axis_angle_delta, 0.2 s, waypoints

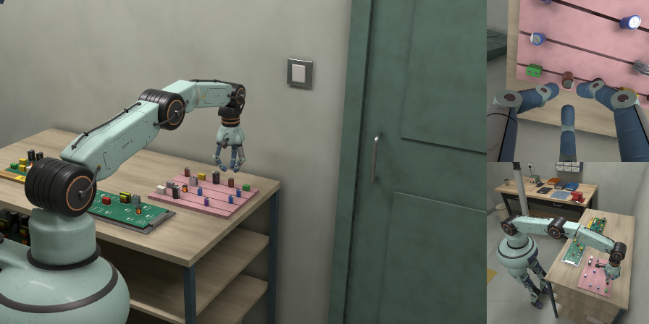R 696 -41 88, 0 0 -100, 25 97 -1, 25, tips 0 -21 146, 18 10 146, -18 10 146. Base. Camera -924 -955 918, 81 43 -40, 47 -88 1

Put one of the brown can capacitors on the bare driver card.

position: 0.1 0.0 -0.6; rotation: -0.22 -0.97 0.07 0.1; gripper: 2.5; thumb: 0.0 0.0 0.0; index: 0.0 0.0 0.0; middle: 0.0 0.0 0.0
base: 0.0 0.0 0.0
